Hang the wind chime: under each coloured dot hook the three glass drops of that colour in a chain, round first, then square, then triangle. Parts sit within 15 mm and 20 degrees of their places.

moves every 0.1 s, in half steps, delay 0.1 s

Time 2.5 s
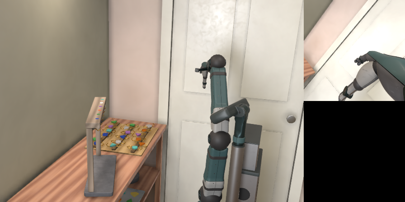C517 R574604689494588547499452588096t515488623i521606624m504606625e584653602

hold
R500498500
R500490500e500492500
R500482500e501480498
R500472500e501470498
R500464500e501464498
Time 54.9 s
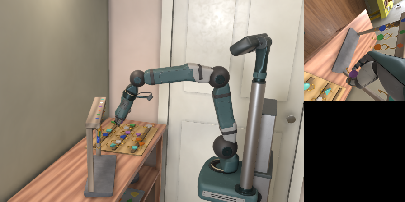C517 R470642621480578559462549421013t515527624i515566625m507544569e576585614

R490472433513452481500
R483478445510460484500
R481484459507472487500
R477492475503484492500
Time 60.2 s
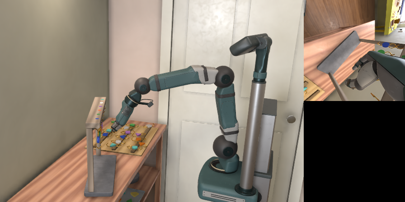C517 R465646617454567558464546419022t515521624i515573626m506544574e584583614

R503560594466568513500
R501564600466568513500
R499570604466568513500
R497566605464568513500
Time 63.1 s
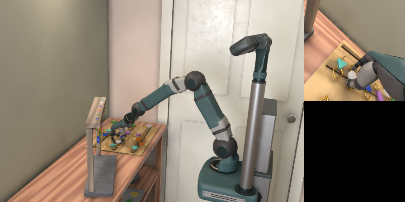C517 R461693679498600506408496540019t515523624i516570626m506544574e556594634

Rt500501500i500497499m500500501
Rt500503499i500495499m500500498
hold
Rm500500497
Ri500497500m500500497
Rm500500497
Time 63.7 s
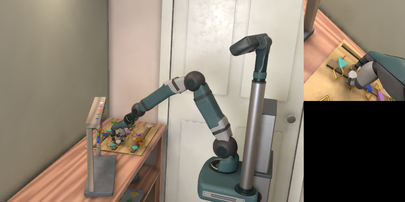C517 R461694679498600506408496540015t515525624i515566625m506544571e556594634

R500494500m500500497
R501482498
R500466494501500504500
R503450486502500507500
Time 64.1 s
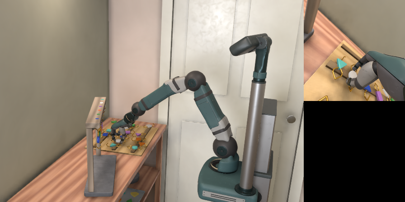C517 R461690679497600506408495540015t515525624i515566626m506544568e558593633

R506440470504500514500
R509432450505500523500t500504500i501496499
R514432424504498536500
R518434402505496546500
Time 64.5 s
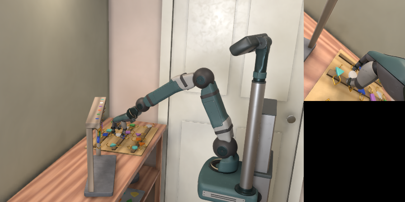C517 R462679672485598508410483539015t515525624i515566626m506544568e565589629

R517432392503492552500
R516426389501490556500
R513422390498488559500
R515418393498486559500
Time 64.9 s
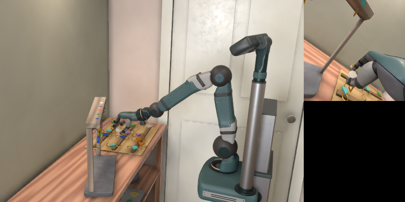C517 R464664650449586509421449534015t515525625i516566625m506544568e582584619

R515418397497482556500
R518420400498482554500
R518428409497482550500
R514436420497482544500
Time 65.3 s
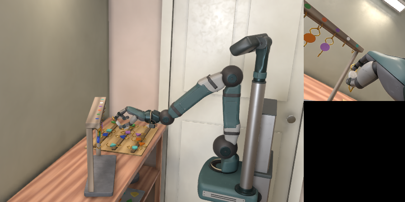C517 R467646630420559500443422527015t515525625i516566625m506544568e594583615

R502450435498484535500
R489462447497486527500
R479476465498490518500
R477488481
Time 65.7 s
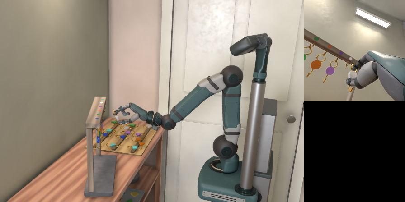C517 R466635617408538490460411523015t515525625i516566625m506544568e592583615

R484496492
hold
hold
hold
R494500500
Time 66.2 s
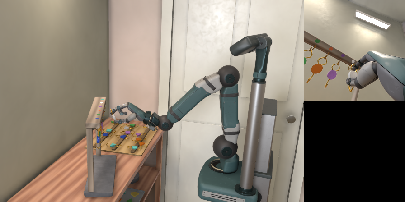C517 R464634616408537490461411523015t515525625i516566625m506544568e590583615

R485500499
R480500497499500502500
R479500499
R479502499499500504500
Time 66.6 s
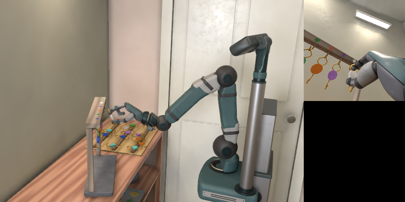C517 R460635616408537489462410523015t515525625i516566625m506544568e586583615

R477504498501500504500
R478506496499498508500
R480510497498498512500
R484514498498498518500
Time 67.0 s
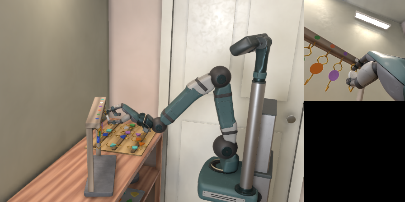C517 R456635615406531488467409523015t515525625i516566625m506544568e578584615

R484518498497498520500
R485518499496498522500
R485516499498498525500
R489514500497498520500
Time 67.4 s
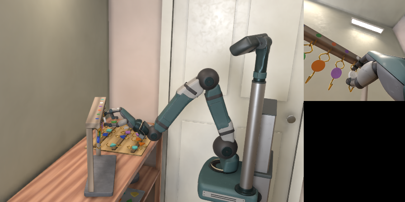C517 R453638615403518487479405524015t515525625i516566625m506544568e568587616

R493510502497498514500
R497502501499500508500
hold
hold
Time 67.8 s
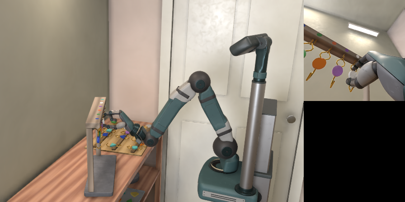C517 R452639615401509486487404525014t515525625i516566625m506544568e559590616

hold
Rt501502500i500499500
Rt501500500i500499500
Rt500498500i500502500
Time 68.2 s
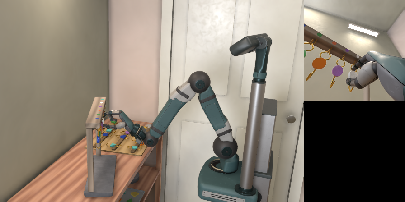C517 R452639615401509486487404525015t515525625i516566626m506544568e558591616

Rt499496500i500504500
hold
Rt500498500
Ri500502500m500500501
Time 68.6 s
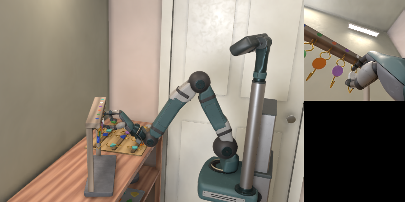C517 R452639615401510486487404525020t515521625i516570626m506544568e559591616

hold
R504498499
R513494500i500502500
R526490499
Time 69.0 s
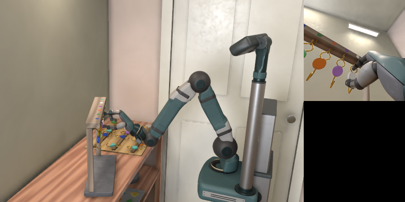C517 R452639615401510486487404525021t515521625i516571625m506544569e559590616

R537488498
R539492499t500501500m500500502
R534498499m500500504
R523500500
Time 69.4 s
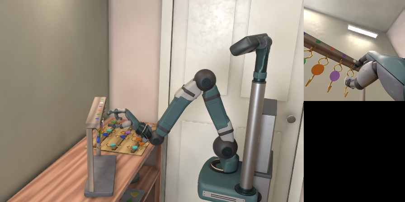C517 R459637615401510486487404525021t515521625i516572625m506544570e564588616

Rm500500503
R502500501
Ri499499500
hold
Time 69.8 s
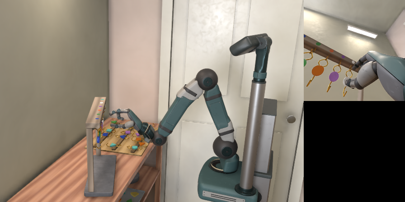C517 R462638615401510486487404525021t515522625i516572625m506543574e566587616

Rt500499500i499500500
R501506509500502494500i500501500
R507514522502506484500
R515526541500510470500
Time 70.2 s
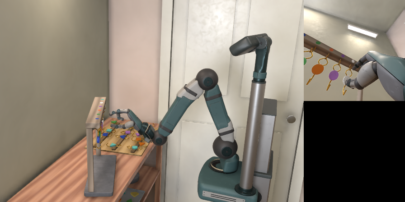C517 R462639616402512487485404525021t515521625i515572626m506543574e567587616

R521540560499516455500
R526556577500520441500
R532570590499522430500
R536582591500522423500
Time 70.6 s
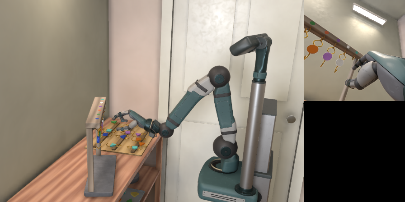C517 R467651631414550499452418530022t515521625i515573626m506543574e584583616

R537592587499520419500
R538590584499516419500
R542582585497514418500
R543566583495510424500
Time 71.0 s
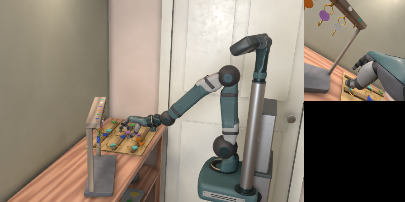C517 R475669646447585506422449537022t515521625i515573626m506543574e591583616

R540550578494508434500
R534544567493506447500
R526544552493504461500
R516542533496502475500
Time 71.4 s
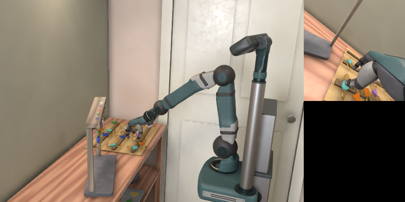C517 R484681661491600503410490543022t515521625i515573626m506543574e584583620

R509532518498500489500
R504518508
hold
R502502501500500500500
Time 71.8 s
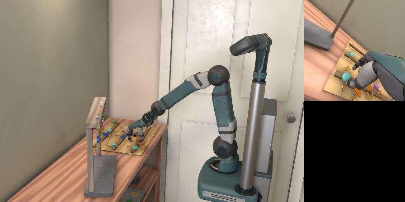C517 R485686663496600502410496543022t515521625i515573626m506543574e580584621

hold
hold
R498506499
R497514497
R498524495500498500500
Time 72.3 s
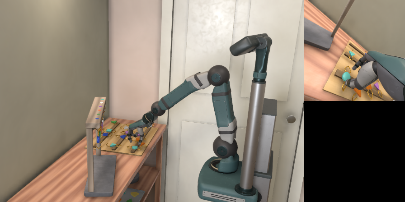C517 R486686663496600502410496543022t515521625i515573626m506543574e580584622

R498526493
R498524495
R499522497t500503500i500498500
R499518497t500506500i500489500
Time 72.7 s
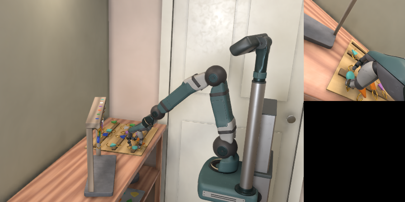C517 R485692662496600502410496542022t515521625i515573626m506543574e576585623

R501512498t500506500
R500506500t500506500i500494500
Rt500503499i500497499
Rt500505498i501495498m500500498
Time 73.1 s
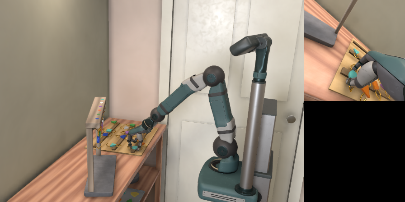C517 R485694662496600502410495542015t515525625i515566626m506543574e575585624

Rm500500497
hold
Rm500500497
R500500500
R500494500
R500484500
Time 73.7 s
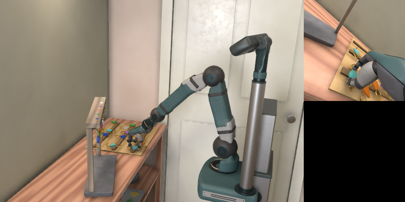C517 R485694662496600502410496542014t515526624i515566625m507544570e575585624

R499468497501500503500
R496452492502500507500t500504500m500500499
R491438482504498514500
R487428472505498523500
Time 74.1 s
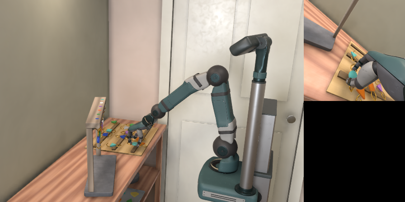C517 R484687661493600503410492542015t515525624i515566625m507544569e579584622

R478420454507496539500
R470416436508494556500
R466410429508492567500
R466404429507490570500
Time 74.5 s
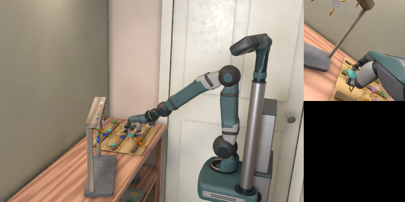C517 R478670651463593507415463538015t515525625i515566625m507544569e591583616

R472400431507488570500
R477400434508486568500
R481408440508486562500
R483420447506488555500
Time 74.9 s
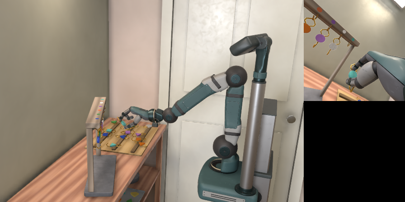C517 R472648638424564507440425528015t515525625i515565625m507544569e598583614

R479438458504490544500
R471456468501492532500t501505499
R467472480502494520500
R472488488500496511500
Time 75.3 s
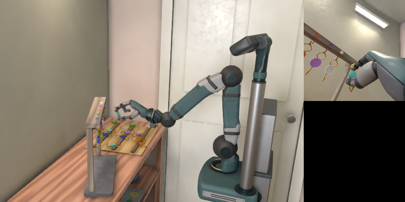C517 R466635630409541502461411523015t515525625i515565625m507544569e593583615

R483496494
hold
hold
R498500499
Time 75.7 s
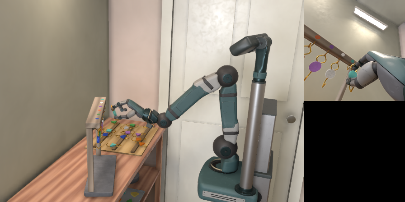C517 R463634629407538501463410522014t515525625i515566625m507544569e589583616

R494500500
R487500500497498501500
R482500498495498502500
R478502496495498502500
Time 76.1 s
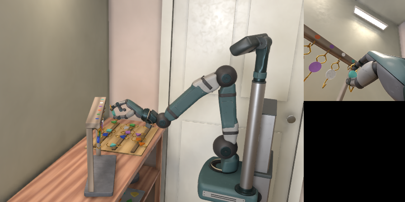C517 R461634629407537500464410523014t515525625i515566625m507544569e587583616

R478504496495498502500
R477504498496498505500
R479508499497498509500
R479512499498498512500
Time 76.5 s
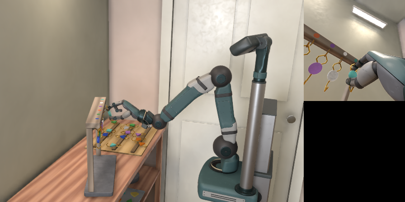C517 R457635628406534498466409526014t515525625i515566625m507544569e582584617

R482514498498498516500
R482516498499498521500
R485518499498498523500
R487518500500498523500
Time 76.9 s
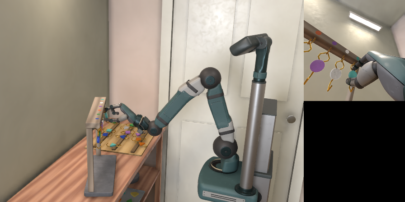C517 R452638628402521496479406526014t515525625i515566625m507544569e567587618

R489512500499498521500
R492510499498498516500
hold
hold
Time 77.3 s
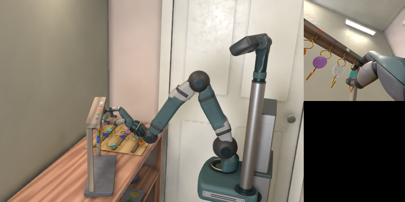C517 R451639628401510494489404527014t515525625i515566625m507544569e559591620

hold
hold
hold
Rt501503500i500498500
Rt500501500i500499500
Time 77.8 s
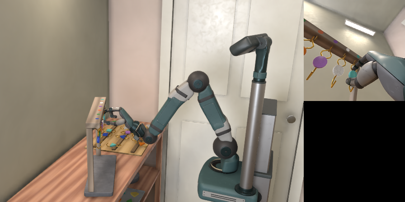C517 R451639628401510494489404527014t515525625i515566625m507544569e558591620

Rt500498500i500502500
Rt500496500i500504500
hold
Ri500502500
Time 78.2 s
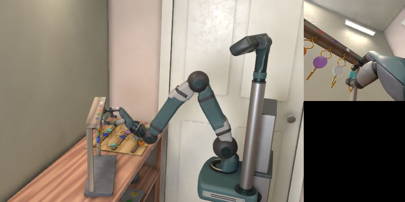C517 R451640628401510494489404527019t516523625i515568625m507544569e558591620

Rt500500499i500501500m500500501
Rt500501500m500500502
R504498501i500501500m500500504
R511494500m500499503
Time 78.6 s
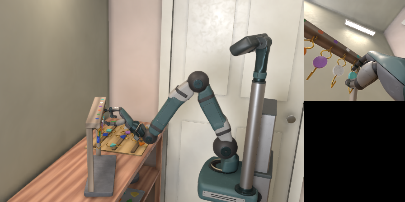C517 R451639628401510494489404527020t516522624i515570626m507544569e558591620

R522492497m500500502
R534490495m500500502
R539490497
R535494497
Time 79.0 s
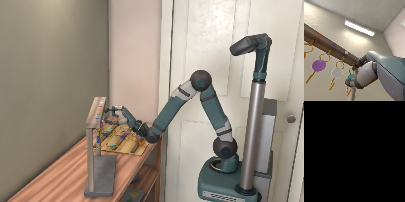C517 R455638627401510494489404527020t516523625i515571626m507543573e562589619

R524500498
R511502500
hold
R502500501
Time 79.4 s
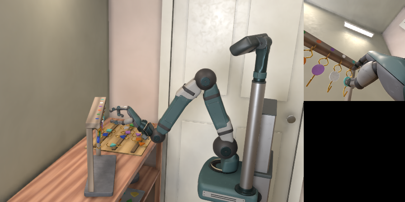C517 R460637627401510495489404527020t516523625i515571626m507543574e565588619

hold
hold
R504510514503506492500t500499500i500502500
R508520532503510484500
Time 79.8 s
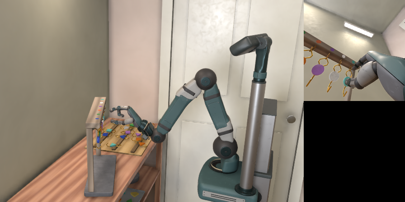C517 R460637627401510495489404527020t516523625i515571626m507543574e566588619

R514532556506518472500
R514544575508522460500
R505556595510526446500
R489564609511528434500
